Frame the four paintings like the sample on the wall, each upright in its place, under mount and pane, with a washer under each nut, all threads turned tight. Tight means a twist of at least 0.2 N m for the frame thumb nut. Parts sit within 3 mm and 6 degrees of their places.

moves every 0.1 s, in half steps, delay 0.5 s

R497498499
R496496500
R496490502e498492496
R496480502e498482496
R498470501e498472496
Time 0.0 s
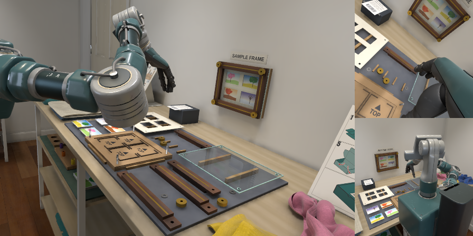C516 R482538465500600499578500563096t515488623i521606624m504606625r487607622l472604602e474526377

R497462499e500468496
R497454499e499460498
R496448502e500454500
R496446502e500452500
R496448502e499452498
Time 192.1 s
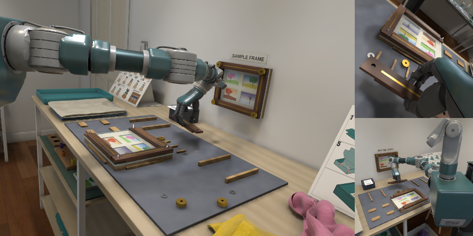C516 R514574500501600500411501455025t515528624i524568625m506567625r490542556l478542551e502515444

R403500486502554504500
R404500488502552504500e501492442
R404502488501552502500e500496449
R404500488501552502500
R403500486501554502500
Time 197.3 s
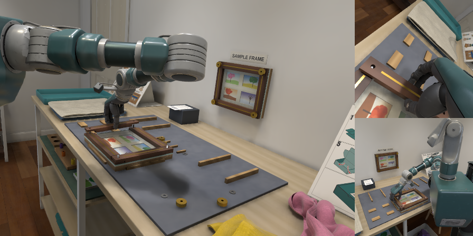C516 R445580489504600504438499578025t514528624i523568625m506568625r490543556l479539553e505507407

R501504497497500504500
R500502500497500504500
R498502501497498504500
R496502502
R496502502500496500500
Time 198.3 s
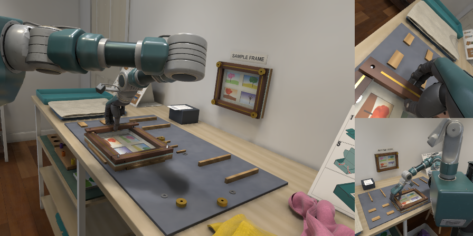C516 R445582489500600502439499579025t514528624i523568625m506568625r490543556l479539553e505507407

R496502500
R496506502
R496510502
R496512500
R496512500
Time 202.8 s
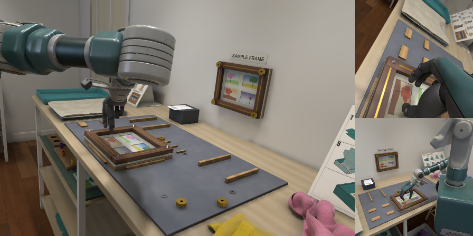C516 R447576466500600501460499592040t515519624i524574625m506574625r490540566l478539559e483506370

B498508483
hold
hold
hold
hold
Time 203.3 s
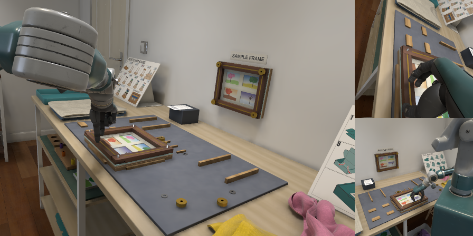C516 R443576445501600501483499598040t515519624i524574625m506574625r490540566l478539559e457506343

hold
Ri499501500
Rt500496501i499506501m500495498
Rt500486502i497516502m499480486
Rt500476501i495525500m499474469
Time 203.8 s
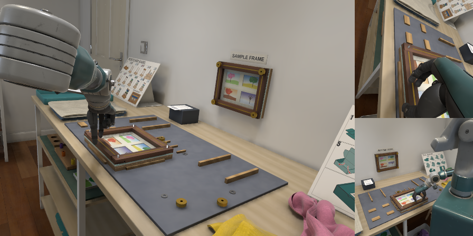C516 R443576443501600501485499599040t515519624i524574625m506574625r490540566l478539559e453506340

Rt501475498i493524497m501477456
Rt500483497m501489469
Ri497506498m501497486
Rt500497499m500500494
hold
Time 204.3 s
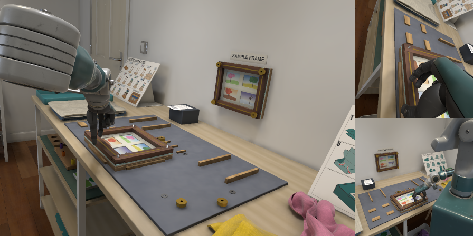C516 R443576443501600501485499599045t515513625i523582627m505566620r490540566l478539559e453506340

R502500499500502500500t500503501i499497501
R519500493500506500500t500508501i499491501
R541500485500512500500t500514501i500489501
R570498475500520500500t500513499i500488499
R589498469500528500500t500510495i500488491
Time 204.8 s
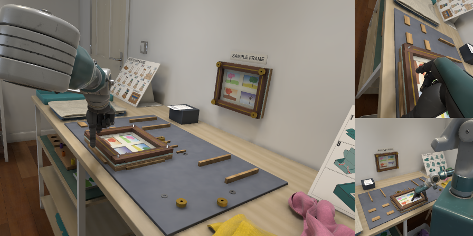C516 R443576443501600501485499599071t515488623i516605624m506543577r490540566l478539559e453506340

R601498465500530500500t500510488i500486483
R604500466500530500500t501511484i501489485e484498481
R605500465500530500500t501509487i502490491e489502485
R604498466500532500500t501511493i502490498e496504495
R604498466500532500500t501510498i501490500e499504498
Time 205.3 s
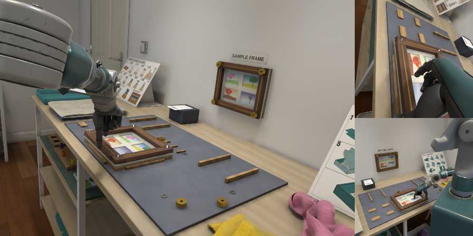C516 R451576440501600501494499600051t515501624i515593625m506543575r490540566l478539559e451505337

R604498466499532498500t501510499i500495500
R604498466499530498500t500502500i500499500
R603498465499530498500t500503498i501494497m500500498r500500499l501501499
R604498466500530500500t499495500i500498500m501500500r500500501l501500501
R604498466500532500500t500501500r500500501
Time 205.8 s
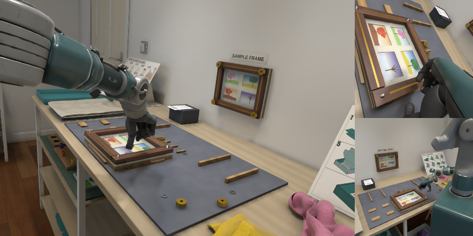C516 R478576431500600501521499598025t516518607i517572608m506543575r490540566l478539559e447504334

R604498466500532500500t500504499i500497499m500501500r499500500l500500501
R603498465499530498500t501514496i502488495m500500497r500500497l500500498
R603498465499530498500t501502500i500501500m499500500r500500499l500501500e527518534
R604500466499532498500i499505502r500500501l500500501e530522539
R602502467500532500500m500500502l500500501
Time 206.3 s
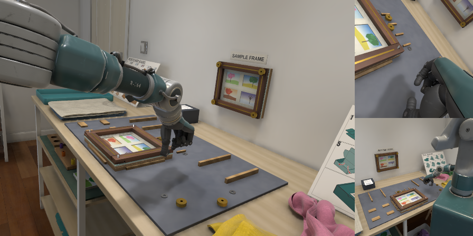C516 R505576421500600501546499589013t517525606i518564606m506543573r490540565l479539559e449505336

R594510469500528500500
R567538477499520498500
R538564486499512498500
R513566494
R502548499499502498500
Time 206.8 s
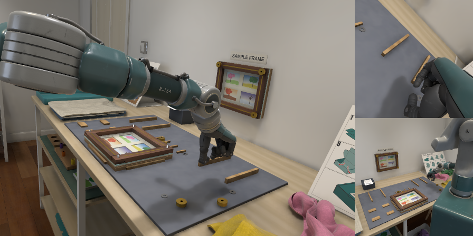C516 R533576412500600500569500572008t518530605i518563607m506543573r490540565l479539559e455508343

R496524500
hold
hold
hold
hold
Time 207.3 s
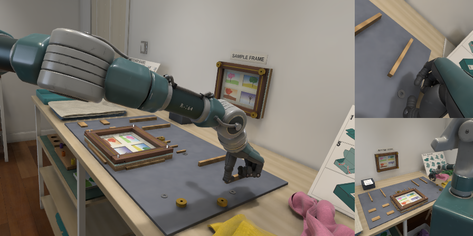C516 R548587407499600500579500561011t518528606i517566607m506543574r490540566l479539560e462512354

hold
R495496504
hold
hold
R496496500
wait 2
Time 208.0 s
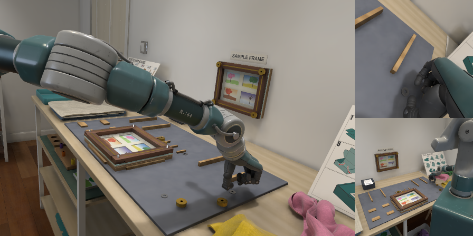C516 R548590407500600500580500560011t518528606i517566607m506543574r490540566l479539560e462512355

R495500503
R493504503
R493508503
R493508503
R494508505
R494508505
R495508503
R496508500
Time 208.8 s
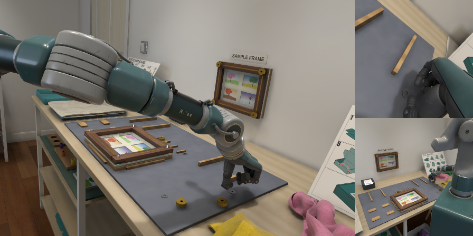C516 R548591408500600500580500561011t518528606i517566607m506543574r490540566l479539560e462513355

R496508500
R496508500
R496508500
R496508500
hold
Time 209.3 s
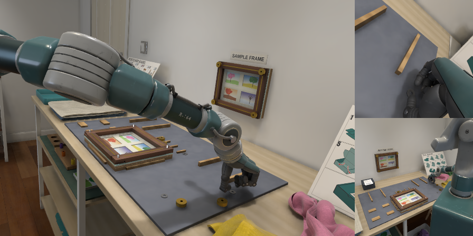C516 R548593409500600500580500561011t518528606i517566607m506543574r490540566l479539560e463513356

R496496500
R496496502t499500501
Ri500500501
hold
hold
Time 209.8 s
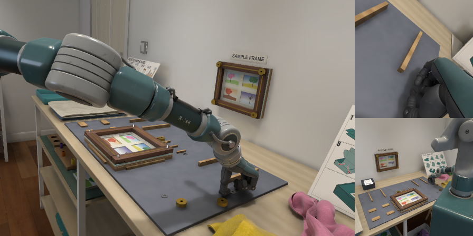C516 R548596409500600500580500561011t518528606i518565607m506543574r490540566l479539560e463514357

hold
Rt500502500i500498500
Rt500505500i500495500
R496500502
Ri501495500
Ri501495500
Rt501502500i501495500
Rt500499499i500498499r500500499
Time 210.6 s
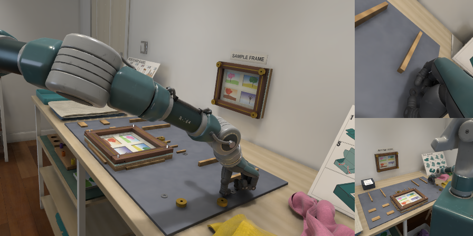C516 R548596409500600500580500561009t517529607i518564608m506543574r490540566l479539560e463514357

Rt500502497i500497497m500500497r500500497l500500497
R493500499l501500497
Rt501505498i501496498m500500497r500500497
Rt501504499i501495499m500500497r500500497l501501497
Rt500503499m500500497
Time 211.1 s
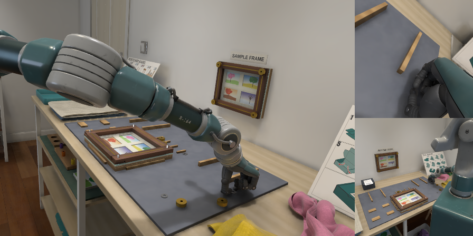C516 R548596409500600500580500560004t517532607i518560609m506543574r490540566l479539560e463514357

Rm500500497r500500497l500500498
Rm500500497r500501497l500500498
R496492500
R496484500m500501498l500501498
R496468500
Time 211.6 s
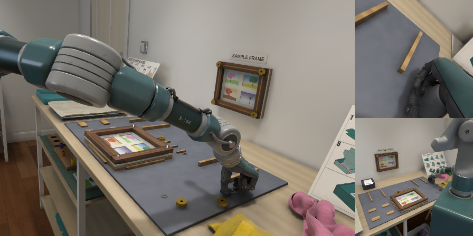C516 R548596409500600500580500561004t518532606i518560608m507543570r490540562l479540556e463514357

R496454500m500501498r500501499l500501499
R495434503
R488418508500498500500
R465430530
R435460555
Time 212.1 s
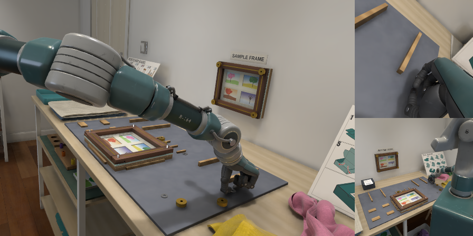C516 R548594409500600500580500561004t518532607i518560608m507544566r490541558l478540553e463514357

R416486575
R412496580
R412500580
R412502580
R412500581
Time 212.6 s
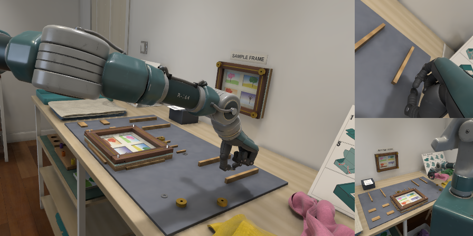C516 R543579413500600500579500561005t518532607i518560608m507545564r490542558l478541552e460510351

R412500580
R412500580498500501500
R414500576
R431500564
R449498546
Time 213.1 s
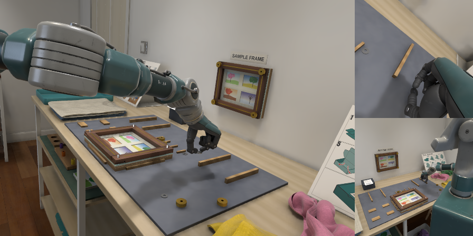C516 R522578433501600500579500561005t518532607i518560608m507545564r490542558l478541552e460509350

R471498523
R486498507
hold
hold
hold
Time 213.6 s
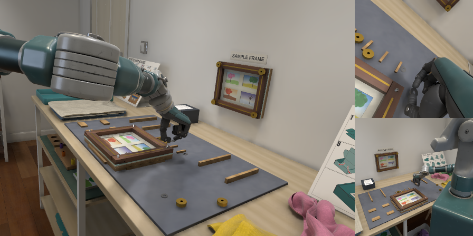C516 R502578452500600499579500561005t518532607i518560608m507545564r490542558l478541552e464512358

hold
R499500498
hold
R498500496
hold
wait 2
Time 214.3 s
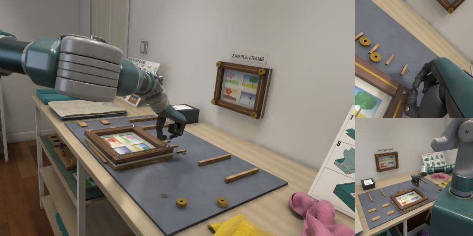C516 R500578454500600499579500561005t518532607i518560608m507545564r490542558l478541552e464513359

R494512507
R493522512
R492526511
R494520505
Ri501495497
hold
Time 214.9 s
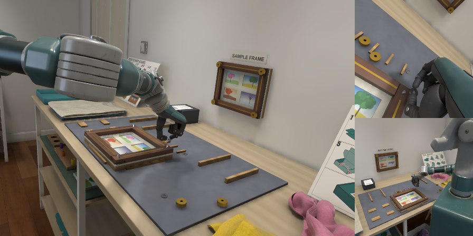C516 R500579454500600499579500561005t518532607i518560608m507545564r490542558l478541552e464513359

hold
R498500501
hold
R498504501
R500504500
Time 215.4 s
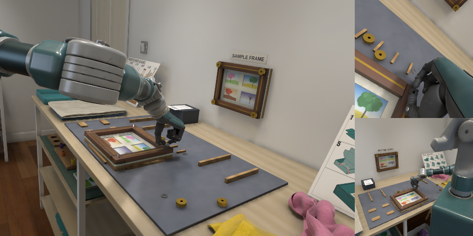C516 R499584456500600499579500561005t518532607i519559608m507545564r490542558l478541552e465515362

R499506498
R497508499
R497508499
R497508499
hold
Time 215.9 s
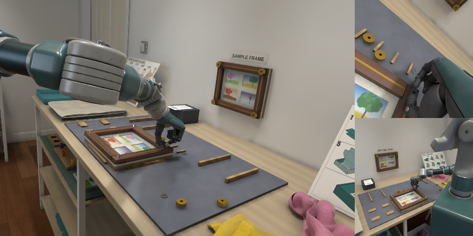C516 R500585456500600499579500561005t518532607i519559608m507545564r490542558l478541552e465515362

R497502499
R497498499
hold
hold
hold
